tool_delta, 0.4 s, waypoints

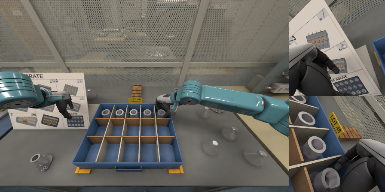R 96 416 344, 0 100 -1, -56 0 83, 29, tips 15 17 124, 15 76 126, 6 45 63. L -330 334 277, 0 100 0, 40 0 -92, 31, tips 15 -15 125, 15 -78 126, 6 -43 74. Base. Head 0 41. Camera 1350, 0 66 75, 100 0 0

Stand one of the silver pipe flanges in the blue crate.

R472487438500500497502t500498500i500503500m500498511 L500500500500500500501t499500500i500500500m500500500 B500500500
